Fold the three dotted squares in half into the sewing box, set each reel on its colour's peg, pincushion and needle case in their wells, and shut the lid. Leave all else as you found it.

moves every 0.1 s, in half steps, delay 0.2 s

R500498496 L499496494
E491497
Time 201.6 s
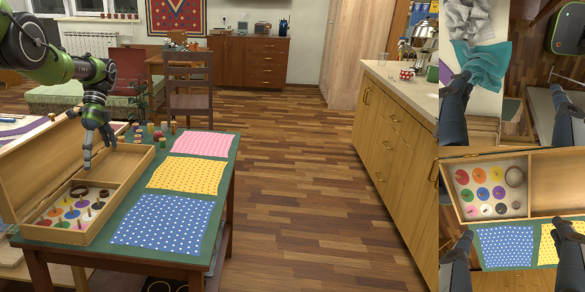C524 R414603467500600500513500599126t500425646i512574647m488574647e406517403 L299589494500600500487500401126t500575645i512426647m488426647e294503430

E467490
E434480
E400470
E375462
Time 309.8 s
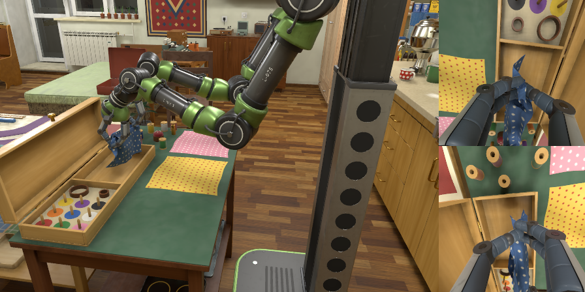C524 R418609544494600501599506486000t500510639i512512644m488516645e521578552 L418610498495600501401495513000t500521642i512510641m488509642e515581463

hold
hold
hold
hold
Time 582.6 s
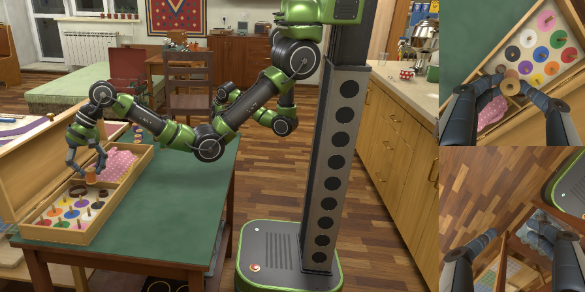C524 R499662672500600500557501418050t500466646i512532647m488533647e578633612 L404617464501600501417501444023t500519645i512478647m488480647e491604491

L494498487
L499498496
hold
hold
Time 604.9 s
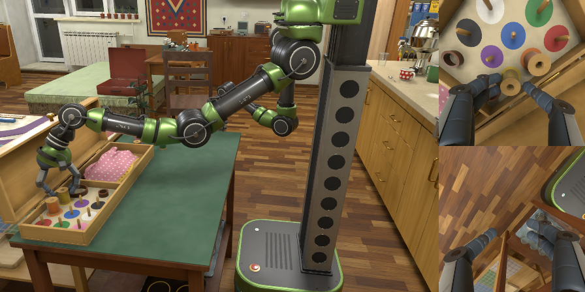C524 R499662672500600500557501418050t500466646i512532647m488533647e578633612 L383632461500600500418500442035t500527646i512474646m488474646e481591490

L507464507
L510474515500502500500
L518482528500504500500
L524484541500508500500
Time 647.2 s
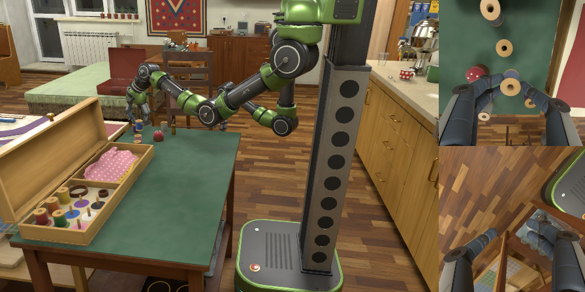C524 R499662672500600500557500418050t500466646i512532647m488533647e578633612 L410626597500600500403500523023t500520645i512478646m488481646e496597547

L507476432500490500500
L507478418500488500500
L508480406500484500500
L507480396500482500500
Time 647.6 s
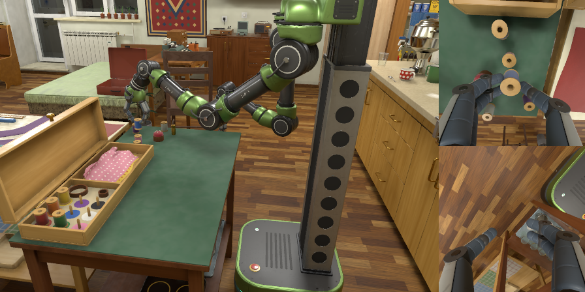C524 R499662672500600500557500418050t500466646i512532647m488533647e578633612 L411622589500600500402500518023t500520645i512478646m488481646e496600545

L505482386500480500500
L505482380500480498500i500507498m500506498
L504484374498478498500t500491497m500507498
L505486370498478498500t500493497m500506498
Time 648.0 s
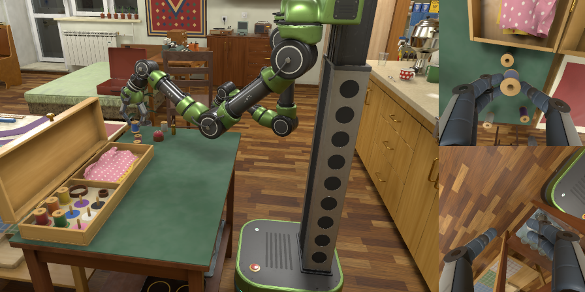C524 R499662672500600500557500418050t500466646i512532647m488533647e578633612 L412619571499600500400499508023t500520645i512478646m488481646e498605537

L503486369498478500500t500492497m500507498
L503488367500478500500t500493498m500506498
L499490369500478500500
L497492371500478500500t500494499i500506499m500505499
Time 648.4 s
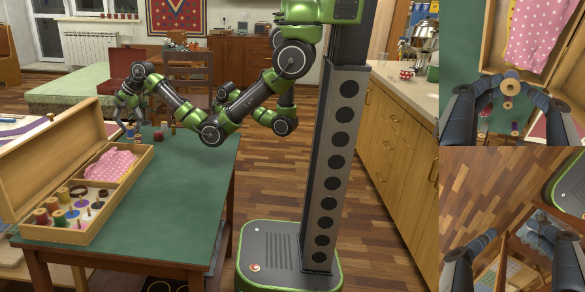C524 R499662672500600500557500418050t500466646i512532647m488533647e578633612 L412617550500600500400500495023t500520645i512478646m488481646e498609528

L494494378498478500500
L493494384498478500500
L491496386498480500500
L487498387500480500500
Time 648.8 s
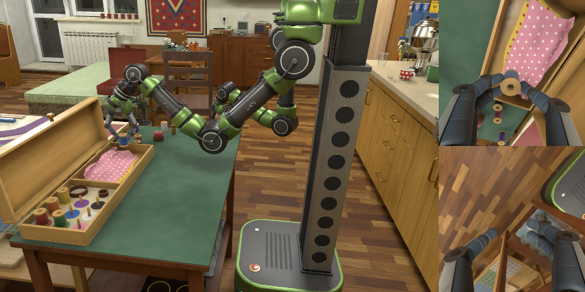C524 R499662672500600500557500418050t500466646i512532647m488533647e578633612 L411616528500600500402500482023t500520645i512479646m488481646e498611519

L485500383500480500500
L482500379500478500500
L482500375500476500500
L481500371500476500500
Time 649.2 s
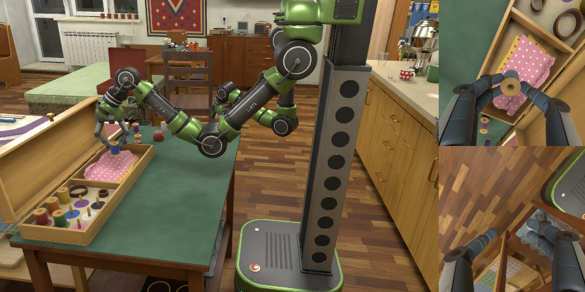C524 R499662672500600500557500418050t500466646i512532647m488533647e578633612 L409616509500600500404500470023t500520645i512479647m488481646e496611511

L481502371498476500500
L479502372498476500500
L479502374498476500500
L478502378500476500500
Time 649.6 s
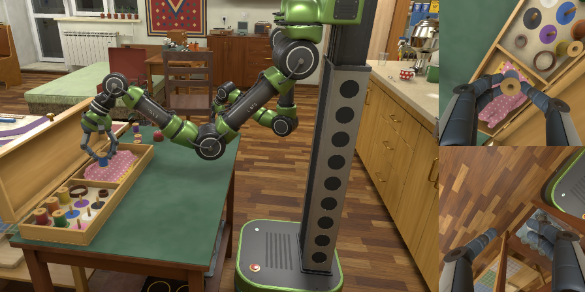C524 R499662672500600500557500418050t500466646i512532647m488533647e578633612 L405617485500600500410500456023t500520645i512479647m488481646e493607500

L479504386500478500500
L480504394498480502500t500492497m500506498
L481504404498484502500t500491497i500507498m500507498
L483504414498486502500t500493497m500506498
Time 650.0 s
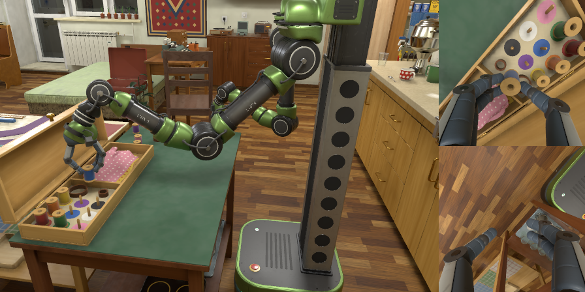C524 R499662672500600500557501418050t500466646i512532647m488533647e578633612 L401617465501600501417501444023t500520645i512479647m488481646e489602491

L485504429t500494498i500506498
L487506443498494500500
L486508457m500505498
L486512468
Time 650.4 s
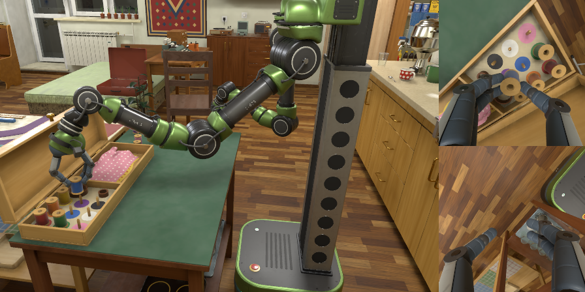C524 R499662672500600500557501418050t500466646i512532647m488533647e578633612 L398618452500600500421500439023t500520645i512479646m488481646e488599486

L487516477500498502500
L490518485
L495520493
L497518496
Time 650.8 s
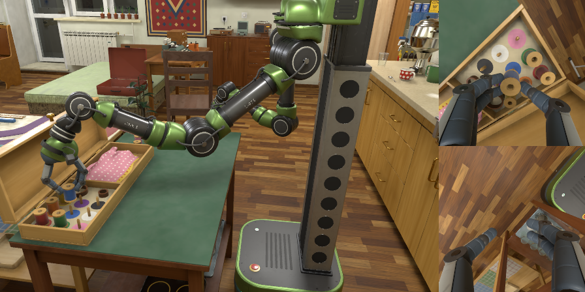C524 R499662672500600500557501418050t500466646i512532647m488533647e578633612 L396621447500600500421500438023t500520645i512479646m488481646e486596483

hold
hold
L502500502
hold
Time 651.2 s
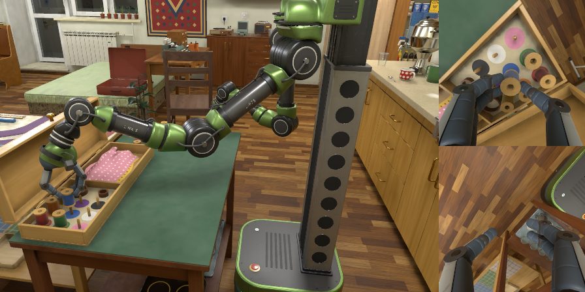C524 R499662672500600500557501418050t500466646i512532647m488533647e578633612 L395624446500600500422500438023t500520645i512479646m488481646e486596482

L502498502
hold
hold
hold
L503496504
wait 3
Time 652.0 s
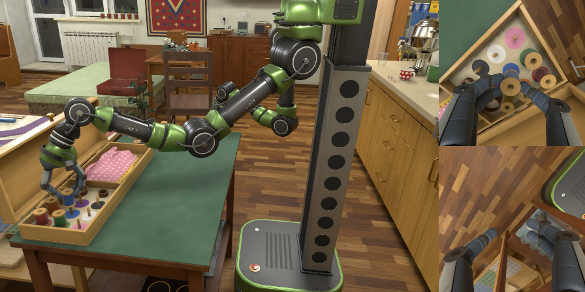C524 R499662672500600500557501418050t500466646i512532647m488533647e578633612 L395624446500600500422500438023t500520645i512479646m488481646e486596483

hold
L502504502
L502508500
L502516500
L502518500
L504522501
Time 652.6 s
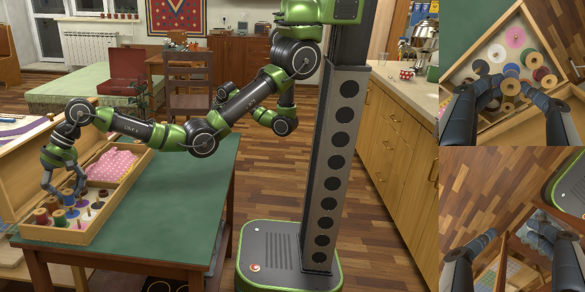C524 R499662672500600500557501418050t500466646i512532647m488533647e578633612 L395625446500600500422500438023t500520645i512479646m488481646e487597483

L504524501
L502524502
L502522500
L502518500
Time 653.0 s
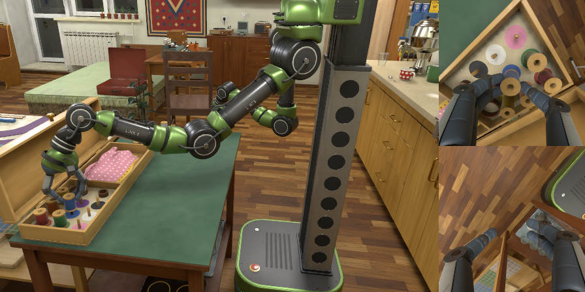C524 R499662672500600500557501418050t500466646i512532647m488533647e578633612 L395629446500600500422500438023t500520645i512479646m488481646e488598483

L502514500
hold
hold
L502500502
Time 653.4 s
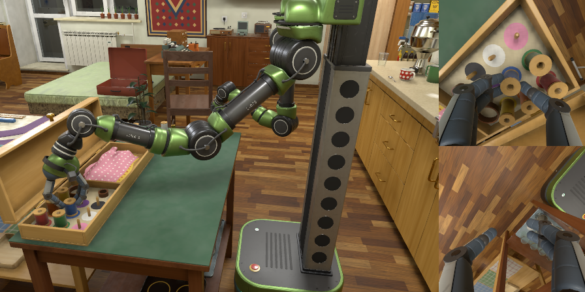C524 R499662672500600500557501418050t500466646i512532647m488533647e578633612 L395632446500600500421500438023t500520645i512479646m488481646e488599483

hold
hold
hold
Lt500496499i500504499m500504499
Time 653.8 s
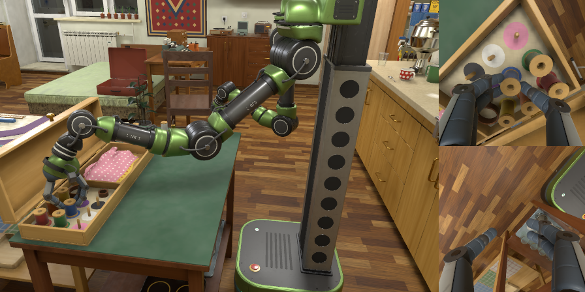C524 R499662672500600500557501418050t500466646i512533647m488533647e578633612 L395633446500600500422500438023t500520645i512479646m488481646e488599483

Lt500499500i500501500m500501500
Lt500501500i500499500m500499500
Lt500502500i500497500m500498500
Lt500503500i500496500m500496500
Lt500503500i500496500m500496500
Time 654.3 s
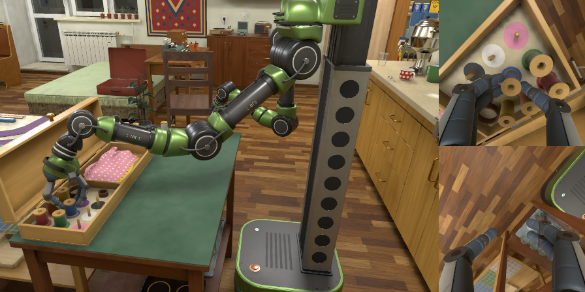C524 R499662672500600500557501418050t500466646i512532647m488533647e578633612 L395633446500600500422500438025t500522646i512478646m488480646e488599483

Lt500503500i500498500
Lt500503500m500497500
hold
hold
Lm500499500
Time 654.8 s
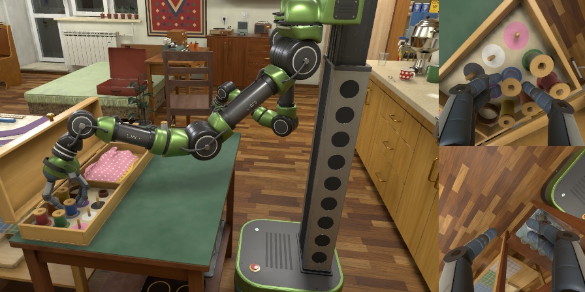C524 R499662672500600500557501418050t500466646i512532647m488533647e578633612 L395633446500600500422500438035t500527646i512474646m488475646e488599483

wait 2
L502482502
L504466501
L504454501
L504454503
L505462509500502500500
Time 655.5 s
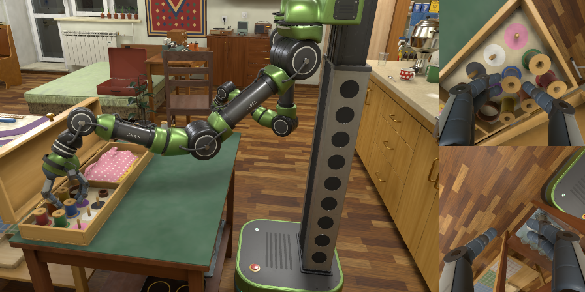C524 R499662672500600500557501418050t500466646i512532647m488533647e578633612 L395629446500600500422500438035t500527646i512474646m488475646e488598483

L509472519500504500500t500501500i500499500m500499500
L513478537500506500500
L517484554500508500500
L520484574500512500500
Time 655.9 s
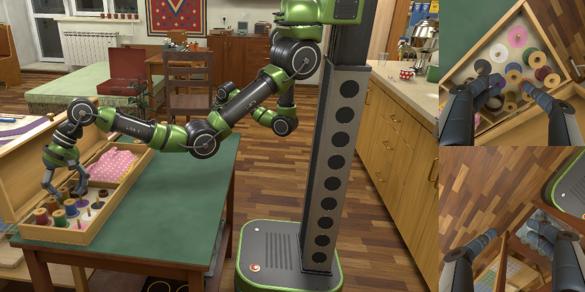C524 R499662672500600500557501418050t500466646i512532647m488533647e578633612 L396624449500600500420500439036t500527646i512474646m488474646e488598484

L524488588500514498500t500501500i500499500m500499500
L526486604500518500500
L529488613500520498500t500501500i500499500m500499500
L532488625500522500500
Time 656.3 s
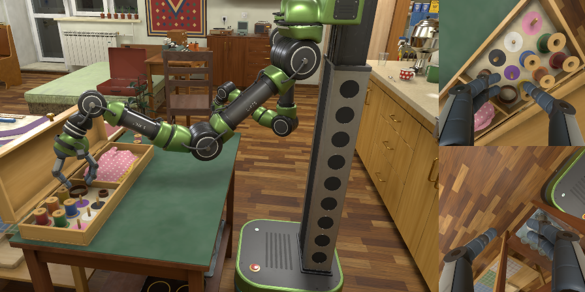C524 R499662672500600500557501418050t500466646i512532647m488533647e578633612 L399622463500600500416500446038t500528646i512473646m488473646e490603490

L531490631502522500500t500501500i500499500m500499500
L532492637502524500500
L533492641502524498500t500501500i500499500m500499500
L533492643500524498500
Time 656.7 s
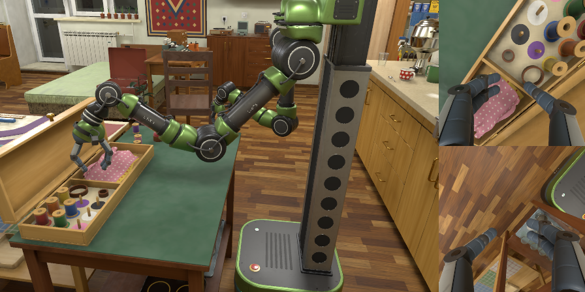C524 R499662672500600500557501418050t500466646i512533647m488533647e578633612 L404620484499600500410499457039t500529646i512472646m488473646e494609500

L533494643500524498500t500501500i500499500m500499500
L530494639500524500500
L528496636502524500500
L525496628502524500500
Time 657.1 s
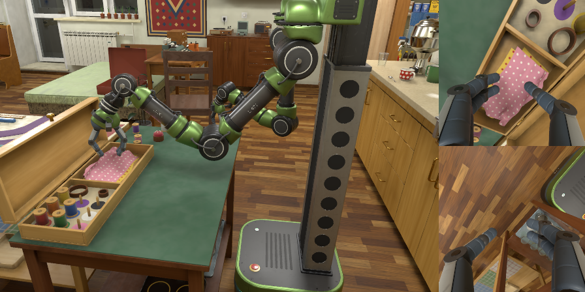C524 R499662672500600500557500418050t500466646i512532647m488533647e578633612 L410619509500600499404500470041t500530646i512472646m488472646e498612510

L522496620502522500500
L517498615500520500500
L513500613500520500500
L507500614502522500500
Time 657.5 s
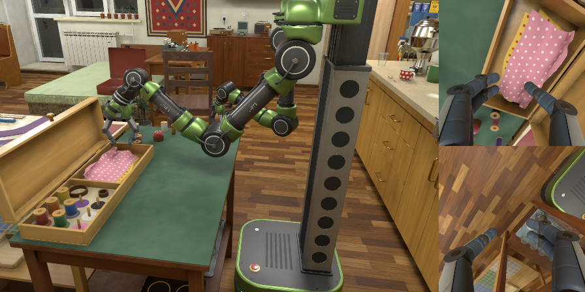C524 R499662672500600500557500418050t500466646i512532647m488533647e578633612 L413619527500600500402500482041t500530646i512471646m488472646e500613516

L501500617502522500500
L496500622502522500500
L492502624500524500500
L488504627500524500500
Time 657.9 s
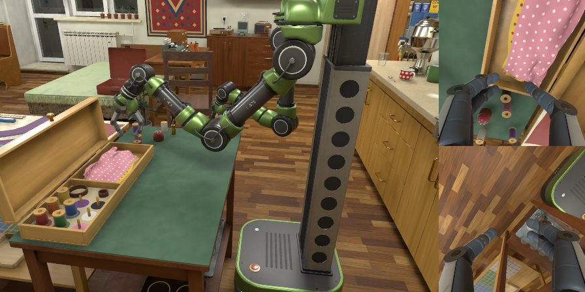C524 R499662672500600500557500418050t500466646i512532647m488533647e578633612 L413619550500600500400500496041t500530646i512471646m488472646e499610527

L484504627500524500500
L482504627502524502500
L480504626502524502500
L480506622502524502500
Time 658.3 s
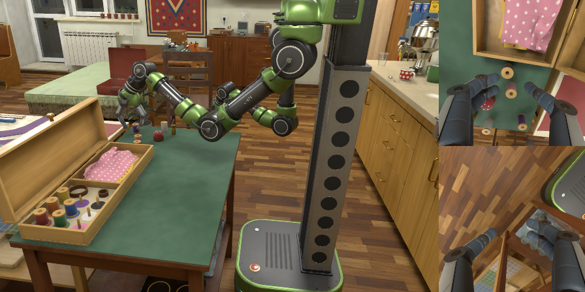C524 R499662672500600500557500418050t500466646i512532647m488533647e578633612 L411620572501600499401501510041t500530646i512471646m488472646e497604536

L477506618502522502500
L478506612502520502500
L477506604502520502500
L478506596502518500500
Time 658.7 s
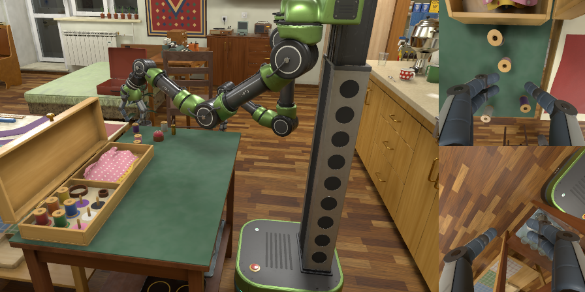C524 R499662672500600500557500418050t500466646i512532647m488533647e578633612 L407621592500600499403500523041t500530646i512471646m488472646e493595546

L479508587500516500500
L482508577500514502500
L484508567502512502500
L487508552502508502500
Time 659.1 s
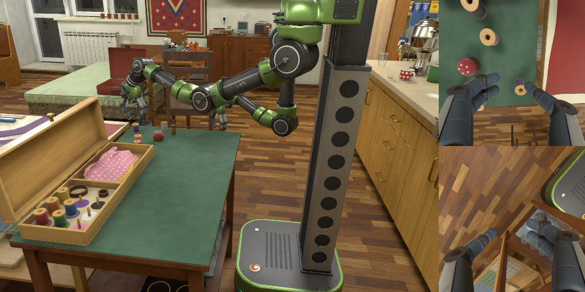C524 R499662672500600500557500418050t500466646i512532647m488533647e578633612 L403623606501600499405501532041t500530646i512471646m488472646e490586552

L491510539
L496514529
L498520518
L500522512
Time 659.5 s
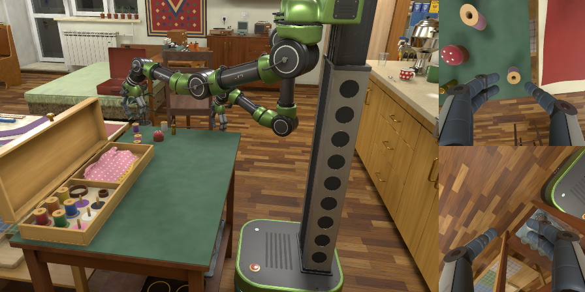C524 R499662672500600500557500418050t500466646i512532647m488533647e578633612 L401625616501600499407501536041t500530646i512471646m488472646e487572559

L501520506
L502514502
hold
hold
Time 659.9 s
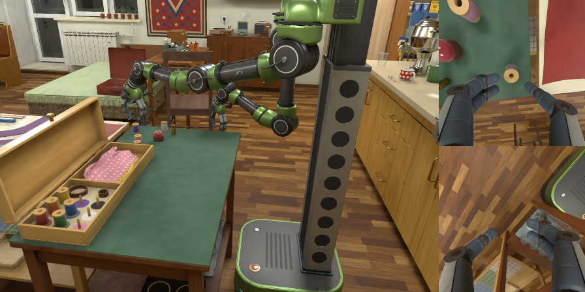C524 R499662672500600500557500418050t500466646i512533647m488533647e578633612 L401629618500600499407501536041t500530646i512471646m488472646e486569560

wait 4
L501498494
hold
hold
hold
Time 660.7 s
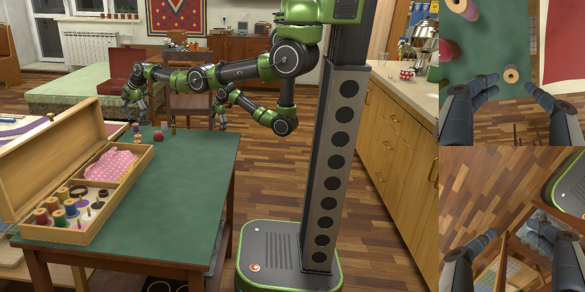C524 R499662672500600500557500418050t500466646i512532647m488533647e578633612 L401629618500600500407500536041t500530646i512471646m488472646e486569560

L504496497
hold
R500500498 L504498497
R500510498e496512503 L504508497e500510500
R500524498e496528503 L504524497e500526500
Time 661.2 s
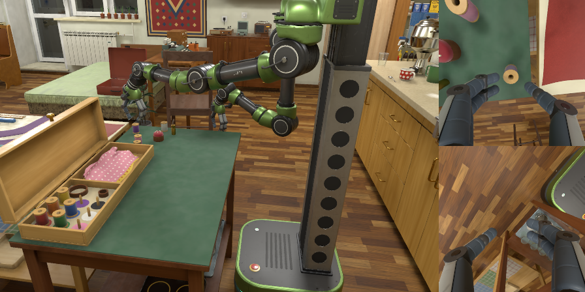C524 R499663672500600500557500418050t500466646i512532647m488533647e578633612 L400629618500600500407500536041t500530646i512471646m488472646e486569560

R502540500e498544502 L504542497e500542500
R502546500e498552502 L502548498e498548500
R502542500e498546502 L502542498e498542500
R502526498e498530502 L501526496e498526500
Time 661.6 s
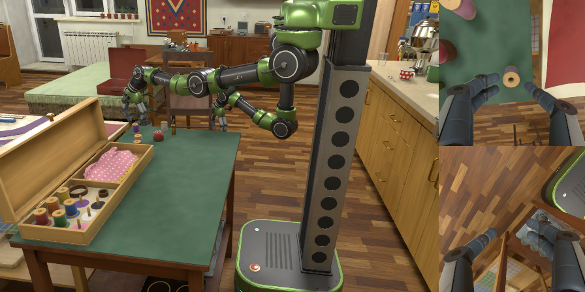C524 R499667672500600500557500418050t500466646i512532647m488533647e578637612 L401634618500600500407500536041t500530646i512471646m488472646e486573560

hold
R502502498 L503500496
hold
hold
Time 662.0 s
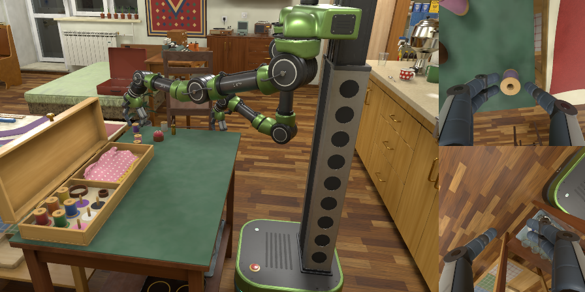C524 R499672672500600500557501418050t500466646i512532647m488533647e578643612 L400639618500600500407500536041t500530646i512471646m488472646e486579560

hold
hold
Lt500495500i500505500m500504500
hold
Lt500495500
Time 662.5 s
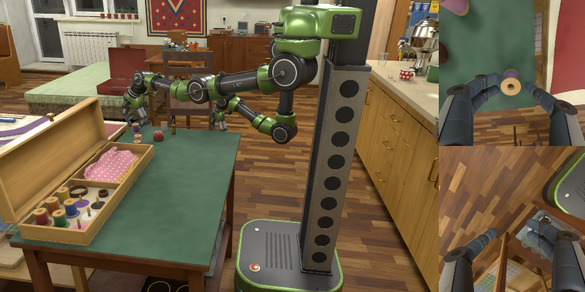C524 R499672672500600500557500418050t500466646i512532647m488533647e578643612 L401639618500600500407500536040t500529646i512472646m488472646e486579560

Lt500495500i500505500m500504500
Lt500495500i500505500m500504500
Lt500495500
Lt500497500i500501500m500504500
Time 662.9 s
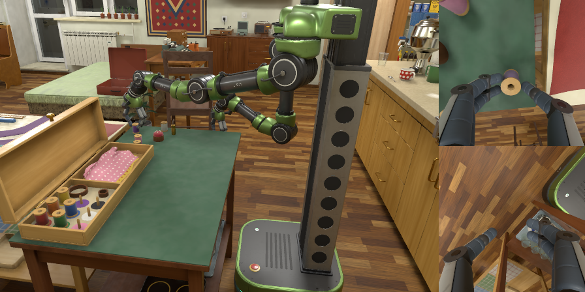C524 R499672672500600500557500418050t500466646i512532647m488533647e578643612 L401639618500600500407500536028t500523646i512478646m488477646e486579560

Lt500500499i500499500m500504501
Lm500501501
Lt500495498i500504499m500501499
Lt500490497i500507498m500504498
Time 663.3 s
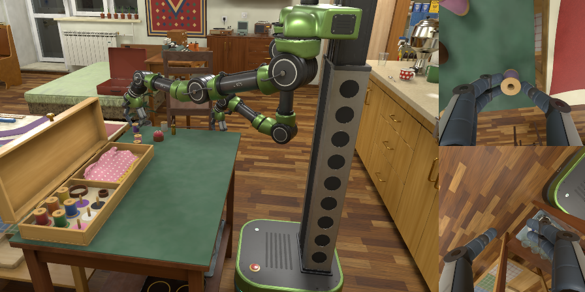C524 R499672672500600500557500418050t500466646i512532647m488533647e578643612 L401639618500600500407500536027t500522645i512478647m488479647e486579560

Lt500492498m500504498
Lt500492498i500507498m500505498
hold
hold
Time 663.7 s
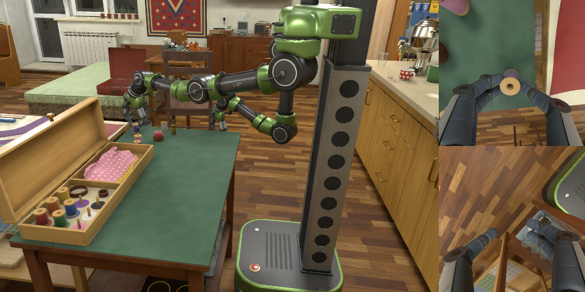C524 R499672672500600500557500418050t500466646i512533647m488533647e578643612 L401639618500600500407500536024t500520645i512478647m488479646e486579560

R502494498 L502494498
R502484498e498486502 L502484498e498482500
R500466498e498470502 L504466497e498466500
R500452500e496454503 L504450497e500452500
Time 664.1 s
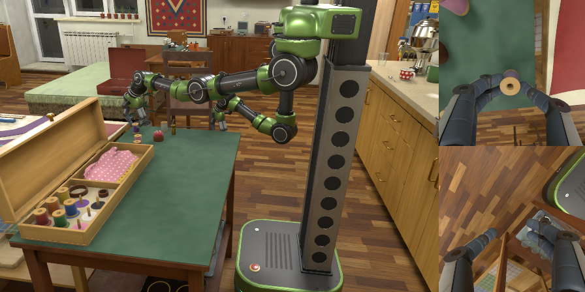C524 R499671672500600500557500418050t500466646i512532647m488533647e578643612 L400638618500600500407500536024t500520645i512478647m488479646e486579560

R502448500e498448502 L504448497e500446500
R502458500e500456500 L504458497e498452500
R502476498e500472500 Le498468500
hold
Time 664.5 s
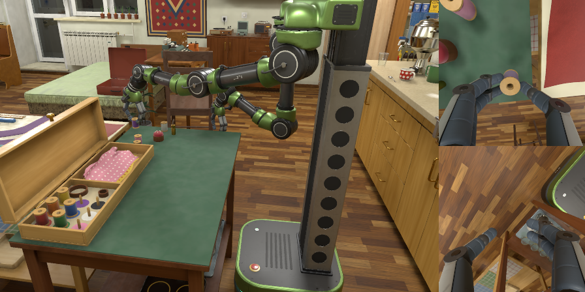C524 R499664672500600500557501418050t500466646i512532647m488533647e578635612 L401630618500600500407500536024t500520645i512478647m488479646e486571560

L502496498
hold
hold
L503496496
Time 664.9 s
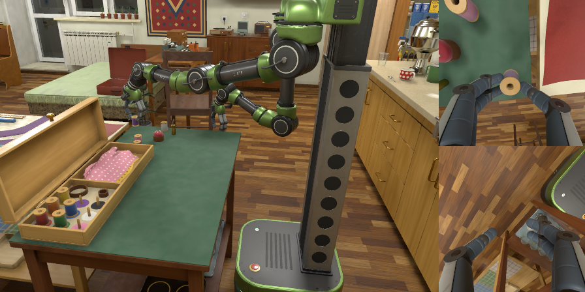C524 R499663672500600500557500418050t500466646i512532647m488533647e578633612 L400630618500600500407500536024t500520645i512478647m488479646e486569560

hold
L505488495
L505476493
L508468487t500494499i500508498
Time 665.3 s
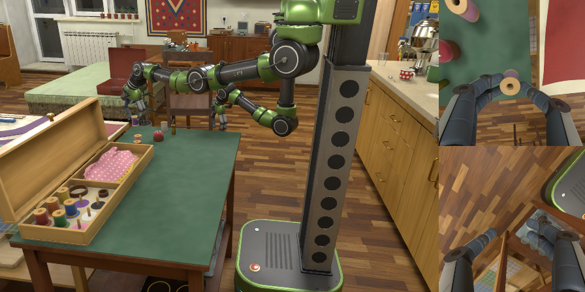C524 R499663672500600500557500418050t500466646i512532647m488533647e578633612 L401629618500600500407500536024t500520645i512478647m488479646e486570560

L511470478
L515474464500496500500
L518476449500494500500
L521476433500490500500
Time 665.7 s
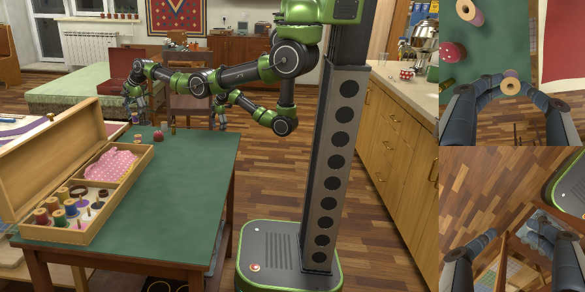C524 R499663672500600500557500418050t500466646i512532647m488533647e578633612 L402625616500600500407500536024t500520645i512479647m488480646e487574559

L524478418500488500500t500492498m500505499
L526478404500484500500t500491497i500508497m500506498
L526480394500482498500t500490496i500509497m500507498
L527482384500480498500
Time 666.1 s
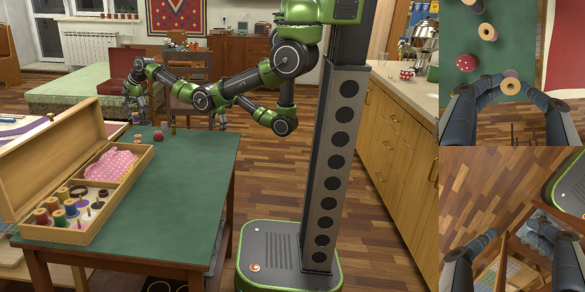C524 R499663672500600500557500418050t500466646i512532647m488533647e578633612 L405621603499600500404499529024t500520646i512479647m488480646e491589551

L528484375498478498500i500510497
L527484369498476498500t500491497
L525484366498476498500
L523486364500476498500
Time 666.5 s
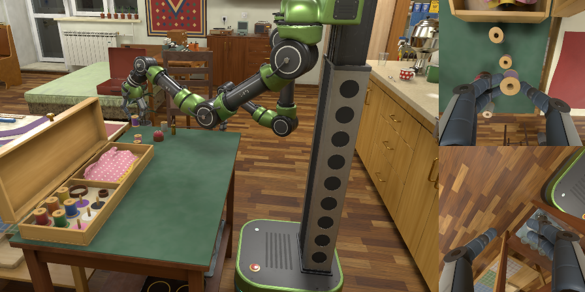C524 R499663672500600500557500418050t500466646i512532647m488533647e578633612 L410618583499600500402499517023t500520645i512479646m488480646e495600542

L518490362500476500500
L514492363500476500500
L510492364498476498500
L505492370498476498500
